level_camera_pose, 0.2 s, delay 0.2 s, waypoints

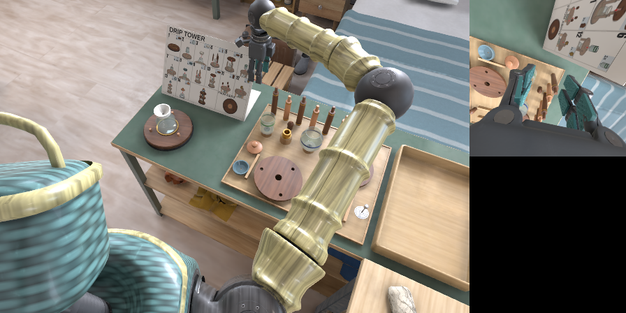R 69 804 889, -1 100 -1, 41 1 91, 56. Camera 1065, -2 84 55, 100 2 0
R517701472499600499541501591056

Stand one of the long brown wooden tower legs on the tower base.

R535705475500600500541500591052
